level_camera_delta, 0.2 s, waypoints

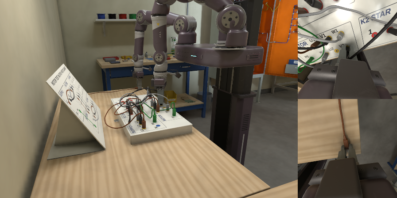R -82 376 1455, 0 100 0, -31 0 95, 12. L 54 326 966, 1 100 -1, 20 0 98, 12. Base. Camera 1210, -1 31 95, 100 3 0

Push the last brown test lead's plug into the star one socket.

R500501500500500500488 L500500500500500500488 B500500500
